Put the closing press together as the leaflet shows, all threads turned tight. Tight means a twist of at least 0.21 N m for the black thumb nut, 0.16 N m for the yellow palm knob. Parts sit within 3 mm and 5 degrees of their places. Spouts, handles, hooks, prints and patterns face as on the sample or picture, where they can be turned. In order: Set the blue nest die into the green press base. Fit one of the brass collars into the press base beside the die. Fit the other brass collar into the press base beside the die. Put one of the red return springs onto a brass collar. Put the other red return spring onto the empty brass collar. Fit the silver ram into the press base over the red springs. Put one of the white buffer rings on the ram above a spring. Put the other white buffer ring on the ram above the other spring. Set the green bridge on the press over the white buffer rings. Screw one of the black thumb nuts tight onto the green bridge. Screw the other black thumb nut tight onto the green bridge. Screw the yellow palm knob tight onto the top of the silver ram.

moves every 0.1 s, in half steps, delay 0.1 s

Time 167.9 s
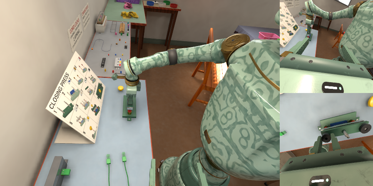C544 R502652390499600499496501600029e556608439 L535605292510518598599490492110e593628228

R503518499
hold
R503518499
hold
hold
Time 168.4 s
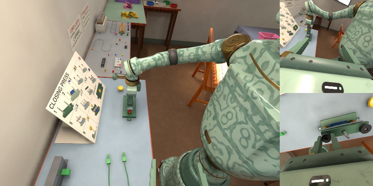C544 R502653390499600499496501600029e556609439 L536605292510518598599490492110e593628228

R503512499
R503508499
R503498499
R504492498
R504498498
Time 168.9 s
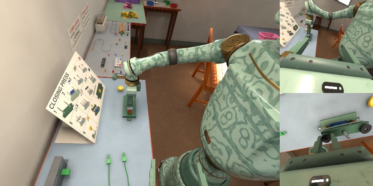C544 R502652390500600500496500600029e555608439 L535605292510518598599489492110e593628228

R503510499
R501516498
R501512498
hold
R500500500
